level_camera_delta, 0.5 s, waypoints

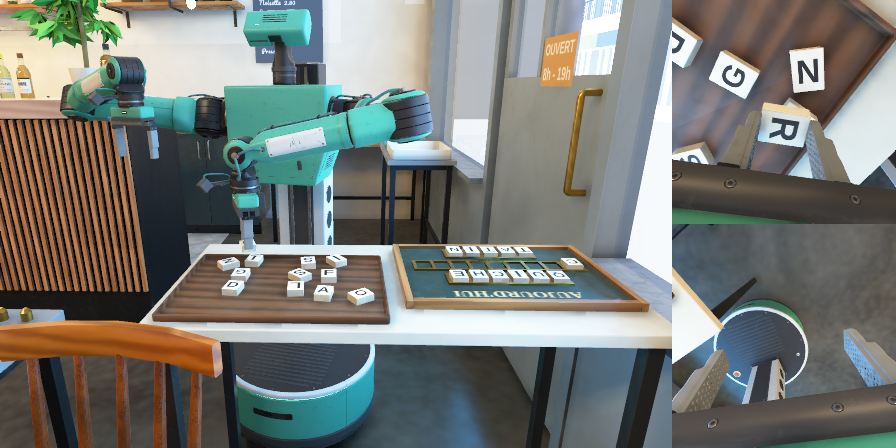R -534 175 1216, 0 100 0, -90 0 43, 110. L -214 356 1014, -1 100 -1, -32 0 95, 43. Base. Camera 429, 0 30 95, 100 1 0

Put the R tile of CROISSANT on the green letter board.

R500500500500500500500 L638499494501439499491 B500500500
